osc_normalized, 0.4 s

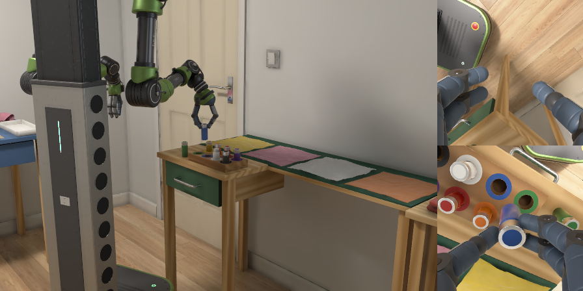R 368 -269 941, 0 0 -100, -23 97 0, 18, tips 0 -18 145, 12 17 146, -12 17 146. L 360 200 953, 0 0 -100, 94 34 0, 45, tips 0 32 146, 12 -30 147, -12 -30 147. Base. Camera -1338 -1252 1337, 86 46 -24, 47 -88 0

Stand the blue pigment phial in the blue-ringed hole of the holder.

[-0.078, -0.087, -0.223, 0.000, 0.000, 0.000, 0.95, 0.000, 0.000, 0.000, 0.000, 0.000, 0.000, 0.000, 0.000, 0.000, -0.002, -0.001, 0.001, 0.000, 0.000, 0.000, 0.28, 0.000, 0.000, 0.000, 0.000, 0.000, 0.000, 0.000, 0.000, 0.000, 0.000, 0.000, 0.000]
